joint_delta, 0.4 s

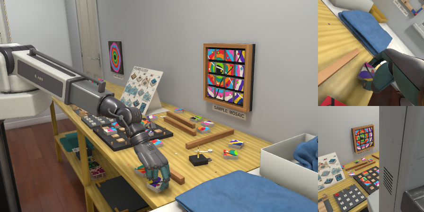R joints 44 72 113 -16 -37 26, 524 -482 822, 0 0 -100, 49 -87 0, 46, tips 15 15 122, 24 76 123, 7 76 123, -8 29 69, -16 31 60. Torso joints 704. Base. Camera 367 -1246 1289, 21 94 -26, 97 -23 -4

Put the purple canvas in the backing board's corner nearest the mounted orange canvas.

R492560479572455388485t502526493i499486498m499486496r500499496l500500499 B500500500
